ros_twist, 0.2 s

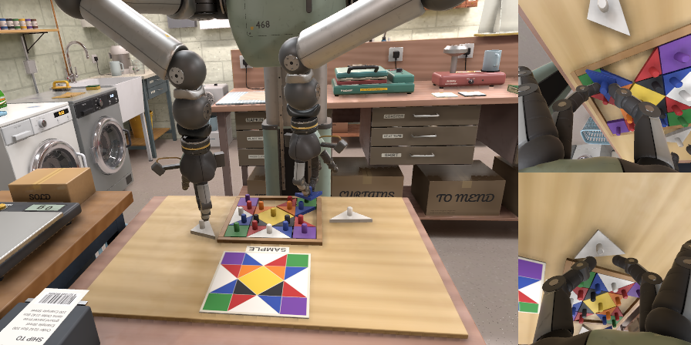R 417 -167 864, -10 -5 -99, -86 -49 11, 22, tips 0 -21 145, 23 102 130, 0 19 147, -23 102 129. L 307 66 876, -10 5 -99, 90 -43 -11, 9, tips 0 14 145, 23 -97 134, 0 -13 147, -23 -95 135. Base. Camera 1147 122 1243, -91 -19 -36, -18 98 -6

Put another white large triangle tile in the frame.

right_twist: {linear: {x: 0.031, y: -0.017, z: -0.015}, angular: {x: 0.01, y: -0.02, z: 0.19}}
right_gripper: {position: 0.022}
right_thumb: {thumb_x: 0.000, thumb_y: 0.000, thumb_z: 0.000}
right_index: {index_x: 0.000, index_y: 0.000, index_z: 0.000}
right_middle: {middle_x: 0.000, middle_y: 0.000, middle_z: 0.000}
right_ring: {ring_x: 0.000, ring_y: 0.000, ring_z: 0.000}
left_twist: {linear: {x: -0.030, y: -0.214, z: -0.001}, angular: {x: 0.02, y: 0.01, z: -1.69}}
left_gripper: {position: 0.000}
left_thumb: {thumb_x: 0.000, thumb_y: 0.000, thumb_z: 0.000}
left_index: {index_x: 0.000, index_y: 0.000, index_z: 0.000}
left_middle: {middle_x: 0.000, middle_y: 0.000, middle_z: 0.000}
left_ring: {ring_x: 0.000, ring_y: 0.000, ring_z: 0.000}
cmd_vel: {linear: {x: 0.000, y: 0.000}, angular: {z: 0.00}}
